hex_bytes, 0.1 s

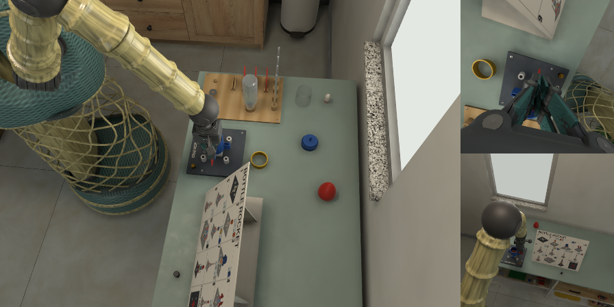R -129 1115 607, -1 100 0, -99 -1 12, 3. Base. Camera 1236, -5 88 47, 100 6 0

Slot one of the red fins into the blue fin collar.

8047FF815800800800FFF800800800
